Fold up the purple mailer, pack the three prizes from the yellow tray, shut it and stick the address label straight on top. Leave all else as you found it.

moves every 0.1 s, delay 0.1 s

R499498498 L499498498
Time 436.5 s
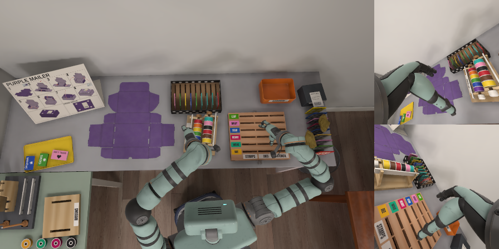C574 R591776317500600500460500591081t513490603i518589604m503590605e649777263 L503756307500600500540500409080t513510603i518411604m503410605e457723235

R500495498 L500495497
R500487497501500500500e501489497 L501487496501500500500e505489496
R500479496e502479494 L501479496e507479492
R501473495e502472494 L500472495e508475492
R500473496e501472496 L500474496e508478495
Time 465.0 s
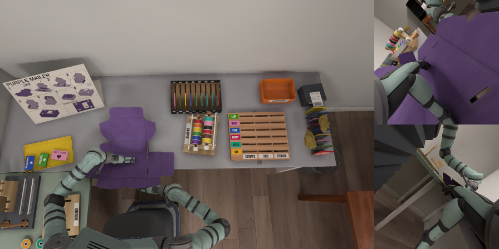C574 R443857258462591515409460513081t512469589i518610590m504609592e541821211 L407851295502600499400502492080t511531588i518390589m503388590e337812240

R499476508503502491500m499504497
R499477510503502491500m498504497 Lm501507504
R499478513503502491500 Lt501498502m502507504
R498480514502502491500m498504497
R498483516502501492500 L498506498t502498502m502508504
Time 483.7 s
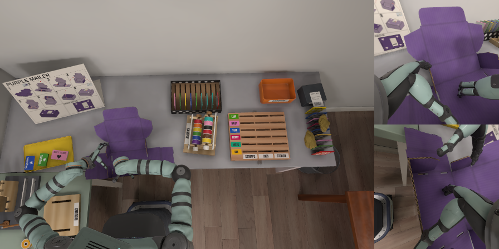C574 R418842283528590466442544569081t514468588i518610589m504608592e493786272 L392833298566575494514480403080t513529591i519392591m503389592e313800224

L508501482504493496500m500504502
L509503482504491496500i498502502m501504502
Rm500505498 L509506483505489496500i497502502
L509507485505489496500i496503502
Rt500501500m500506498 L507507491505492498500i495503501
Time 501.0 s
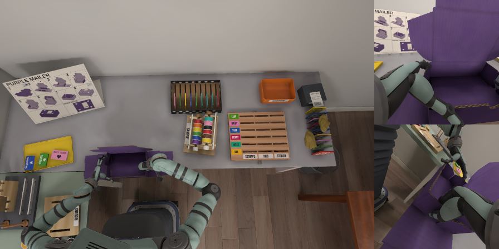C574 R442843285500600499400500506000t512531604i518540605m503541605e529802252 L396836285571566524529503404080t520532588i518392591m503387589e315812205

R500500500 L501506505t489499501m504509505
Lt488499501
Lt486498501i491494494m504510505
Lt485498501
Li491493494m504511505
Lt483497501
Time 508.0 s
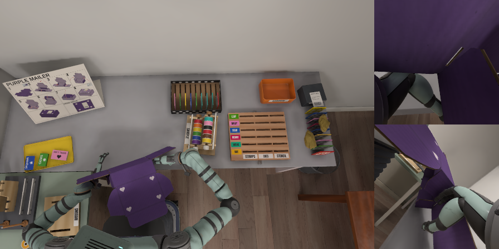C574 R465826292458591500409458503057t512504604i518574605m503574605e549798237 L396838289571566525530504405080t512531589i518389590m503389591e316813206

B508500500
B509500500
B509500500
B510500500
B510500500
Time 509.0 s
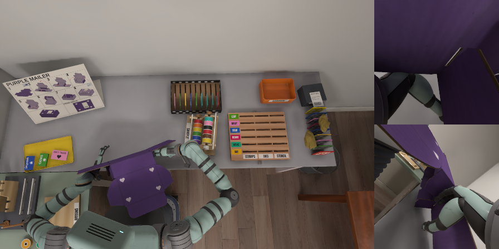C574 R465826302458591500409458503057t512504604i518574605m503574605e549798247 L396838299571566525530504405080t512531589i518389590m503389591e315813216

B506500500
B504500500
B503500500
hold
hold
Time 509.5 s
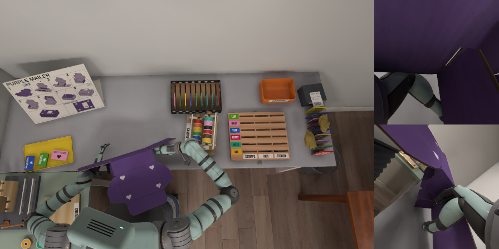C574 R465826304458591500409458503057t512504604i518574605m503574605e549798249 L396838301571566525530504405080t512531589i518389590m503389591e315813219

B502500500
B503500500
B505500500
B506500500
B507500500
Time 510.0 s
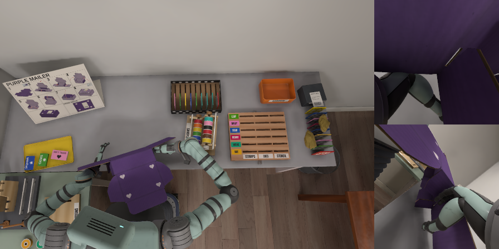C574 R465826306458591500409458503057t512504604i518574605m503574605e549798251 L396838303571566525530504405080t512531589i518389590m503389591e315813221

B508500500
B509500500
B510500500
B510500500
B510500500
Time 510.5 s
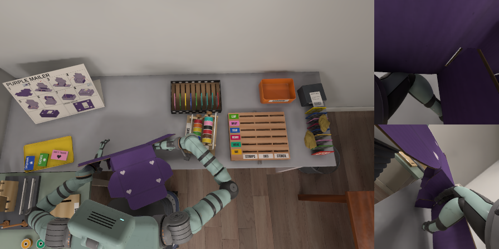C574 R465826312458591500409458503057t512504604i518574605m503574605e549798256 L395838309571566525530504405080t512531589i518389590m503389591e315813226

B510500500
B510500500
B509500500
B508500500
B506500500
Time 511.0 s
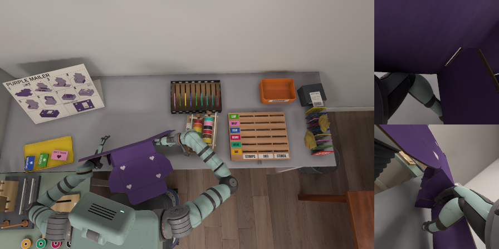C574 R464826316458591500409458503057t512504604i518574605m503574605e549798261 L395838313571566525530504405080t512531589i518389590m503389591e315813231

B505500500
B504500500
hold
B501500500
B502500500
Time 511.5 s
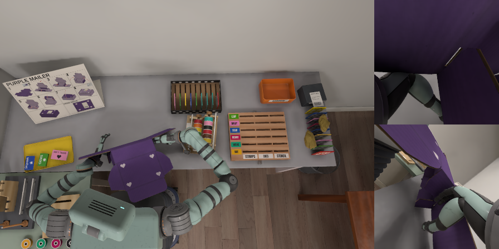C574 R464826318458591500409458503057t512504604i518574605m503574605e548798263 L395838315571566525530504405080t512531589i518389590m503389591e315813232

B504500499
B507500499
B509500500
B509500501
B507500500
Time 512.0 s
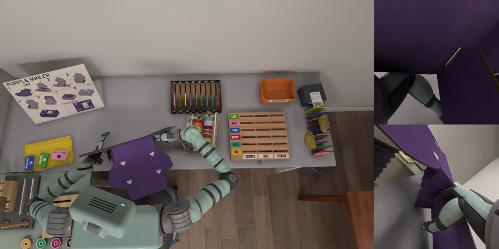C574 R464826323458591500409458503057t512504604i518574605m503574605e548798267 L395838320571566525530504405080t512531589i518389590m503389591e315813236

B505500500
hold
hold
hold
hold
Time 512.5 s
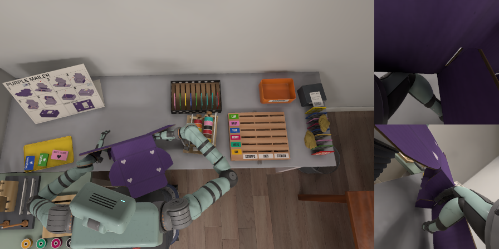C574 R464826323458591500409458503057t512504604i518574605m503574605e548798268 L395838320571566525530504405080t512531589i518389590m503389591e315814237

hold
R502498496
R504498492
R504498490
R504497491
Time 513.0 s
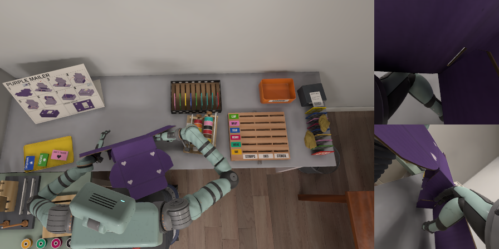C574 R466826320458591500409458503057t512504604i518574605m503574605e550797265 L395838320571566525530504405080t512531589i518389590m503389591e315813238

R504498491
R504498492
R502498495
hold
Lt500500499
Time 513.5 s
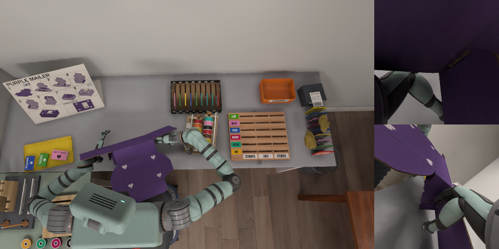C574 R467825318458591500409458503057t512504604i518574605m503574605e552796263 L395838320571566525530504405080t512531589i518389590m503389591e315814238

hold
Lt501500499
hold
R500498499
Lt501501500
Lt501501500
hold
Lt500501500
hold
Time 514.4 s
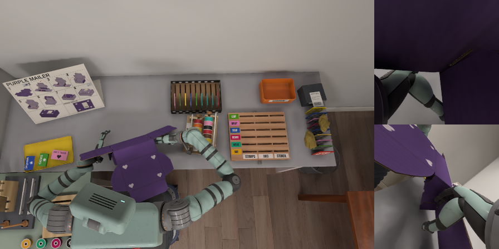C574 R467825318458591500409458503057t512504604i518574605m503574605e552796263 L395838320571566525530504405080t513531589i518389590m503389591e315813238

R501498497
R503498493
R503499491 Lt499500500
R503499491
R504498491 Lt498500500
R504498490 Lt500500499
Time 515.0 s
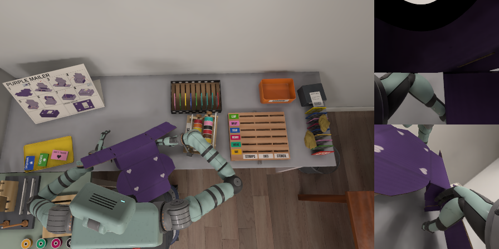C574 R469825314458591501409458503057t512504604i518574605m503574605e554795259 L395838320571566525530504405080t512531589i518389590m503389591e315813238

R503499490
R503499491
R503499491 Lt501500500
R503498491 Lt501500500
R503499490
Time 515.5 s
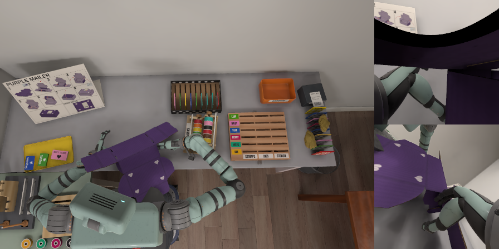C574 R471825309458591501409458503057t512504604i518574605m503574605e557794255 L395838320571566525530504405080t512531589i518389590m503389591e315814238

R503499490
R504499491
R504498491
R503498490
R503499491
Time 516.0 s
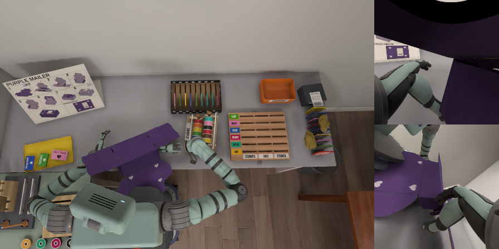C574 R473825305458591501409458503057t512504604i518574605m503574605e559792250 L395838320571566525530504405080t513531589i518389590m503389591e315814238

R502499493
R501498496m500501500
hold
hold
hold
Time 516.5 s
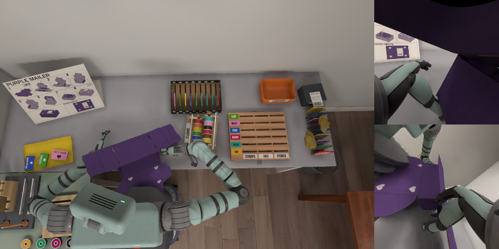C574 R474825302458591500409458503057t512504604i518574605m503574605e560792249 L395838320571566525530504405080t513531589i518389590m503389591e315813238

R500503498m501501500
R501507497
R501508497
R501507498
R501504499m499500500
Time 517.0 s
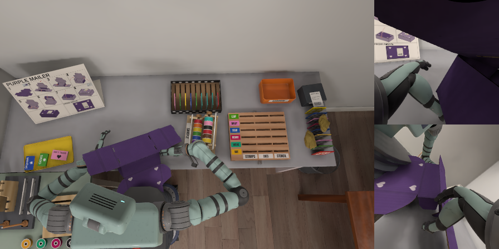C574 R474828302457590500410457503057t512504604i518574605m504575605e559794247 L395838320571566525530504405080t513531589i518389590m503389591e315813238

R500501499
hold
Rm500499500
hold
R500498500 L500499500
R500498502 L500499502 B498500500
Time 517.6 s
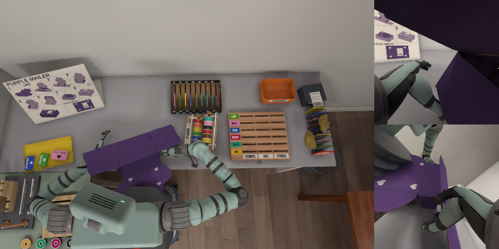C574 R474829302458591500409458503057t512504604i518574605m504574605e559794247 L395838320571566525530504405080t513531589i518389590m503389591e315814238

R499499504 L499498504 B496500500
R499499505 L499498504 B494500500
R499498506m500501500 L499498506 B492500500
R499498508 L500498508 B491500499
R500498509 L499498509 B490500499
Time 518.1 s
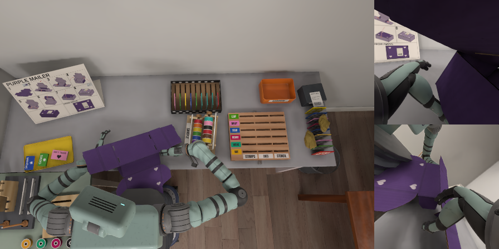C574 R474830302458591500409458503057t512504604i518574605m504574605e558795247 L395838320571566525529504405080t513531589i518389590m503389591e316813237

R500498511 L499499511 B488500500
R499499512 L499499512 B487500500
R499499512 L499498512 B486500499
R499498514 L499498513 B486500499
R499498515 L499498514 B485500500
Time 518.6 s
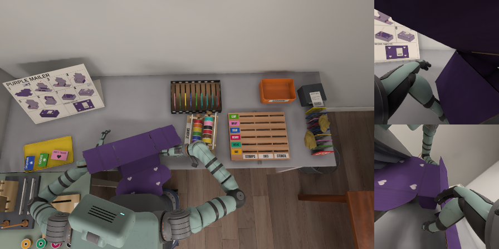C574 R474829302457590500410457503057t512504604i518574605m504575605e555797245 L395838320571566525529504404080t513531589i518389590m503389591e317813236

R499499515 L499499515 B484500500
R499499515m499500500 L499498515 B484500499
R499498514 L499498514 B484500499
R499498515 L499499514500499500500 B484500499
R499498515 L499498515 B485500499
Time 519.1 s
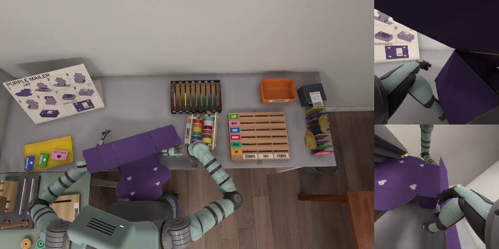C574 R474830302457590500410457503057t512504604i518574605m503575605e552798242 L395838320571566525529504404080t513531589i518389590m503389591e319812234

R499499514 L499498514e502495513 B485500499
R499499514 L499498514 B485500500
R499498513 L499498512 B486500500
R500498511 L499498511 B488500500
R499498510500499500500 L499499510 B489500499
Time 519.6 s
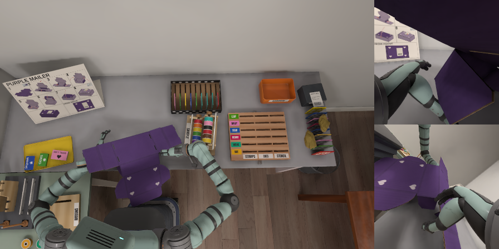C574 R474829302457590500410457503057t512504604i518574605m503575605e548799240 L395838320571566525529504405080t513531589i518389590m503389591e321809232

R499499510 L499499509 B490500499
R500499509 L499499508 B491500500
R500498506m501500500 L499498506 B493500500
R499498504 L499498504 B494500500
R499499503 L500498503 B496500500
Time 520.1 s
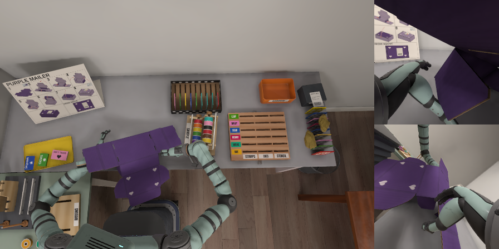C574 R474830302457590500410457503057t512504604i518574605m504575605e546799239 L395838320571566525529504404080t513531589i518389590m503389591e322808231

R500499501 L500499501
hold
Rm499500500
hold
hold
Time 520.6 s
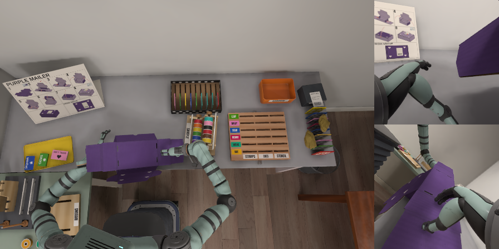C574 R474830302457590500410457503057t512504604i518574605m503574605e546799239 L395838320571566525529504404080t513531589i518389590m503389591e322808231

hold
hold
hold
hold
hold
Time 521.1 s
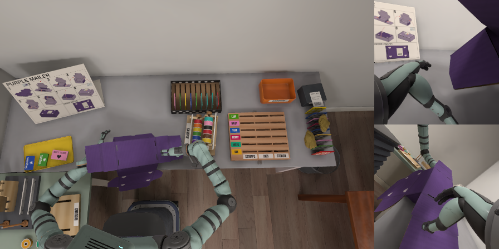C574 R474830302457590500410457503057t512504604i518574605m503574605e546799239 L395838320571566525529504405080t513531589i518389590m503389591e322808231

hold
hold
R500495488493503502500t500504500i500495500m500497500
R501491477487506504500t500506500i500493500m500491500
R501490473485507505500m500490500
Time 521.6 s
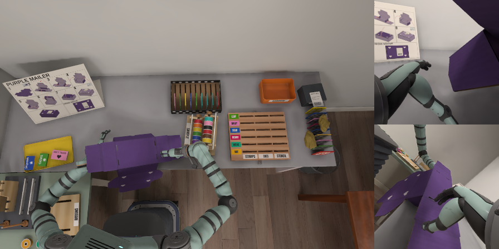C574 R474827296454588491412455514049t513508604i518569605m503570605e548798236 L395838320571566525529504404080t513531589i518389590m503389591e322808231

R501492473484506505500t500505500i500495500m500495500
R500497473484506505500t500505500i500496500m500496500
R499500474484507505500
R499504474484507505500t500501500i500500501m500499500
R499508473484506505500t501507500i500495500m500497500
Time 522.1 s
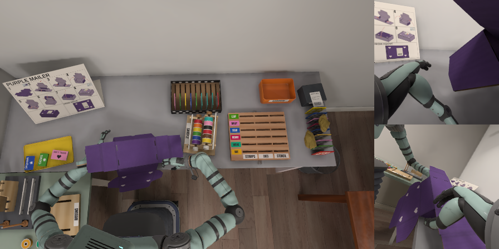C574 R474827282445579474418455536039t513513604i518565605m503564605e555797225 L395838320571566525529504404080t513531589i518389590m503389591e322808231

R499509473484506506500t500501500i500499500m501500500
R499510474484507505500t500506500i500496500m500498500
R499511474484506505500t500499500i500502500m500501500e501511477
R498511474484506505500t500499500e500513476
R498511473484507505500i500502500e499513474
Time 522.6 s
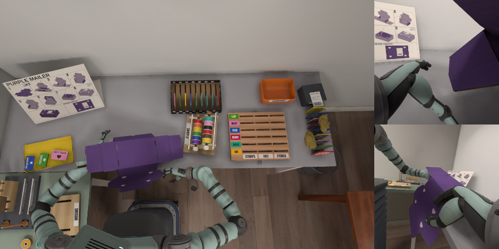C574 R473833267433563460429462559035t513516604i518563605m503563605e557801212 L395838320571566525529504404080t513531589i518389590m503389591e322808231

R498511474484507505500e498512474
R498513478485506505500e497510478
R497516482485506505500e493513481
R495520487484506505500e489518484
R494523492484506505500e487520489
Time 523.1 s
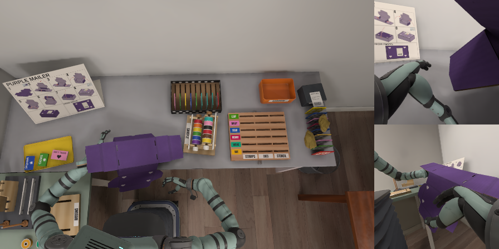C574 R471843256421540452442479579036t513515604i518564605m503564605e554809200 L395838320571566525529504404080t513531589i518389590m503389591e322808231

R493526497485507504500e483523491
R493527500485507504500e481522493
R493527500484507504500e480520495
R492528500484507504500e478521494
R492528500485506504500e477521494
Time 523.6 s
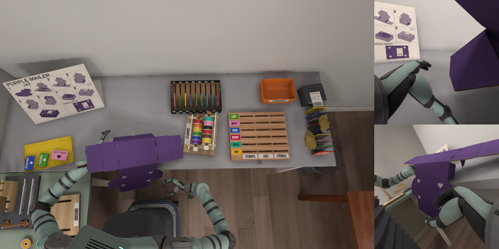C574 R467856256413520454453498588036t513515604i518564605m503564605e543821195 L395838320571566525529504405080t513531589i518389590m503389591e322808231

R493528500485507504500e476520494
R493527500485507504500e476518495
R492527500485507504500e475517496
R492527500485507504500e477514499
R491526501485507504500e476513501
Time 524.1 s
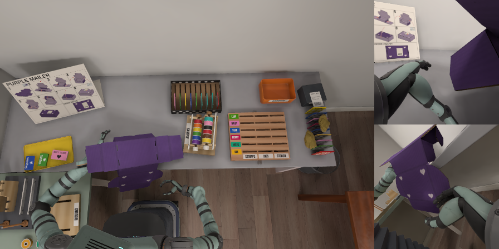C574 R462873257407497464464523590036t513515604i518564605m503564605e530831193 L395838320571566525529504405080t513531589i518389590m503389591e322808231

R486524507487505503500e473514507
R481522514491504502500
R475517522495503501500
R473512526
R483506517
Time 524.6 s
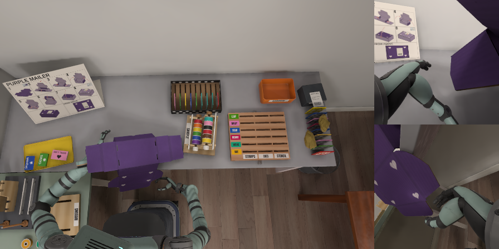C574 R451883266405489470468533589037t513515604i518564605m503564605e515837203 L395838320571566525529504405080t513531589i518389590m503389591e322808231

R494501505
hold
R501498499
hold
hold
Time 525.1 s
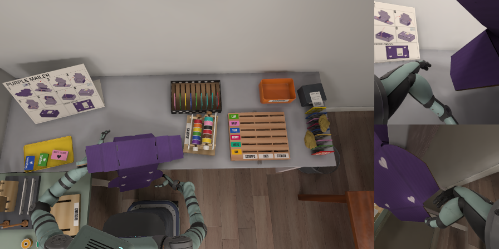C574 R450884268405490470468533589037t513515604i518564605m503564605e513837204 L395838320571566525529504405080t513531589i518389590m503389591e322808231

R490498496501500500500t500501500
R480497493t500507499i500496499m500498499
R477496492t500502500i500498500m500498500
R479496493t500504500i500495500m500495500
R488498496t500503501
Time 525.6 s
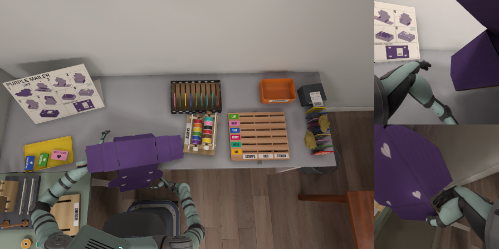C574 R441883265405490470468533589031t513518604i518561605m503562605e510838202 L395838320571566525529504405080t513531589i518389590m503389591e322808231

Ri500496500m500495500
Rt500504500i500495500m500495500
Rt500505500m500495500
Rt500505500i500495500m500495500
Rt500504500i500495500m500495500
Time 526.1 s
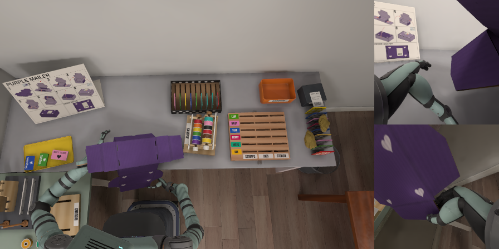C574 R440883265405490470468533589018t513524605i518555605m503554605e509839201 L395838320571566525529504405080t513531589i518389590m503389591e322808231

Rt500505500i500495500m500495500
Rt500505500i500495500m500495500
Rt500505500i500495500m500495500
R500498499t500505500i500495500m500495500
Rt500505500i500495500m500495500
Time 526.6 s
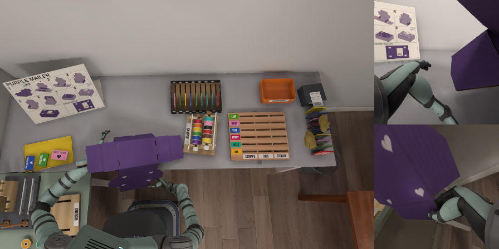C574 R440883265405490470468533589004t513531605i518547605m503547605e509838201 L395838320571566525529504405080t513531589i518389590m503389591e322808231

Rt500505500i500495500m500495500
Rt500504499i500496499m500499499
Rt501513494i499492496m500496497 Le508512495
Rt502523489i498487493m501494496 Le516524489
Rt503526486i498484491m501492495 L501498499e521528487
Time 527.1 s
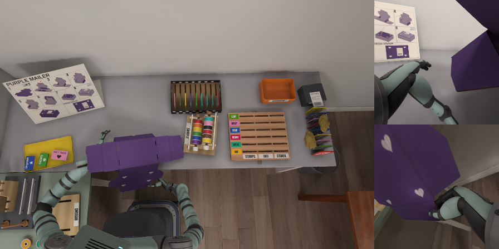C574 R440883265405490470468533589000t513534604i515544605m503545605e509838201 L395838320571566524529504404080t513531589i518389590m503389591e325814228

Rt503525487 Le525529487
Rm500492496 Le524525488
Rt503524488i499484492
hold
hold
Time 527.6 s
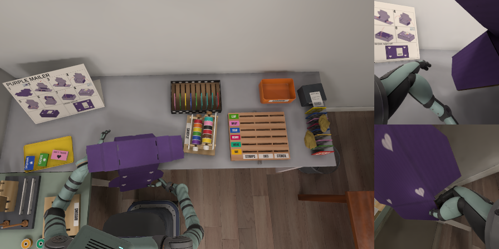C574 R440883265405490470468533589000t513534604i518544605m503544605e509838201 L395838320571566525529504404080t513531589i518389590m503389591e334823224

R503500498500501497500 L494507498
R506500496499501494500 L488514497500501500500
R507499496498501493500 L482516497500506500500
R507499497498502493500 L476515498500511500500
R505499498498503494500 L469510499500513500500e466463510
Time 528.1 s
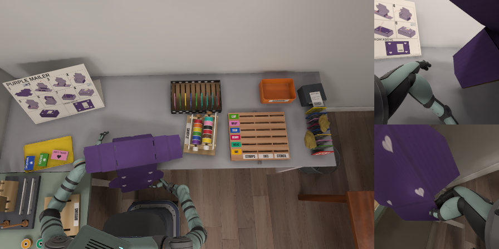C574 R443883264404499472474538589000t513534604i518544605m503544605e515837198 L388845319573566518520504402080t513531589i518389590m503389591e326817223

R504497498497503494500 L463503499500514500500e469461511
R504497497496503494500 L459497499500513501500e479470506
R503496497496503494500e516493499 L460492499500513500500t500498503i500505504m500503503
R504495497497504493500e520492501 L463487496500514500500t500492507i500511508m500509507
R505496496497504492500 L467482493500514500500t500488509i500514510m500512509
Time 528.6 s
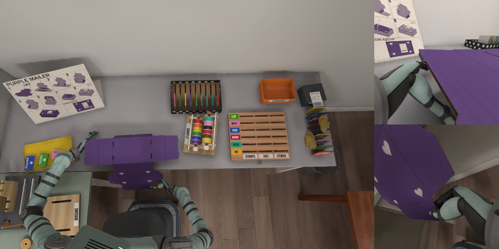C574 R445883263403512479487547587000t513534604i517544605m503544604e524834196 L364844318575566497493504400080t513527593i518396595m503394595e316805225

R505496495496504491500 L475474490500514499500i500514509m500513509
R505494494495504491500 L484471489500513499500t500493505i500513508m500512508
R503487492493503493500e531478522 L492480492500508500500i500513506m500512506
R501481491491502496500e524481518 Lt500497502i500513503m500513503
R500486494494501498500e513490508 Lt500496502i500511501m500513501
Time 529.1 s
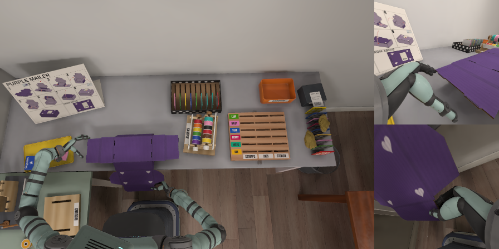C574 R446877259404522482498558582000t513534604i517544605m503544605e539824204 L358835314574566486478504403080t513517600i518416605m504413605e313800225

R500494498e504497503 Lt500493503i500510500m500511500
R500497499e501499502 Lt500492503i500511500m500512500
Re500499502 Lt500489503i500514500m500513500
Lt500490502i500513500m500513500
Li500506500m500510500
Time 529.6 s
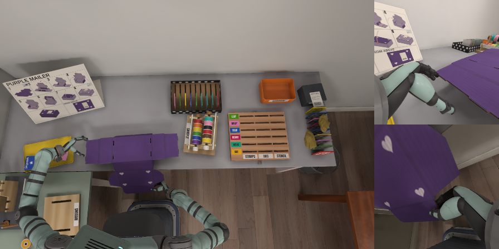C574 R446877259404522482498558581000t513534604i517544605m503544605e540823204 L358835314574566486478504403059t513504604i517433605m504432605e313800225

L501499498t500491500i500504500m500505500
Lt500487500m500503500
Lt500487500
Lt500495500i501500500m500500501
Lt500494501i500505500m500502500
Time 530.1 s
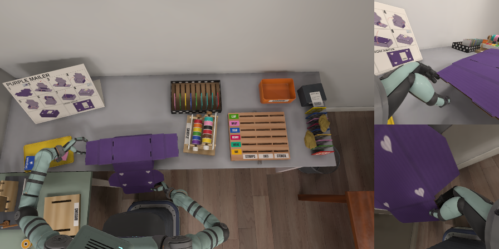C574 R446877259404522482498558581000t513534604i517544605m503545605e540823204 L358835314574566486478504403043t513491604i518435605m504436605e313800225

Lt501483498i500513498m500506498
Lt502471494i499520495m500510497
Lt502476495i500516496
Lt499508501i501489502m500495502
Li501481504
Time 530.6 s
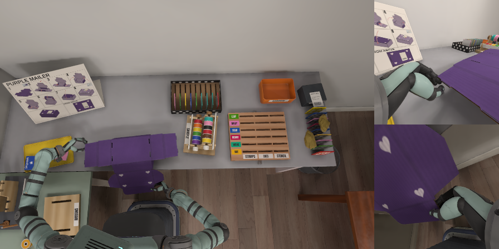C574 R446877259404522482498558581000t513534604i517544605m503545605e540823204 L358835314574566486478504403008t514468601i517451602m504444603e313800225

hold
Li500495501
hold
Rt502523489i499485493 L495497497i500502500
Rt502522490i499486493 L481492494
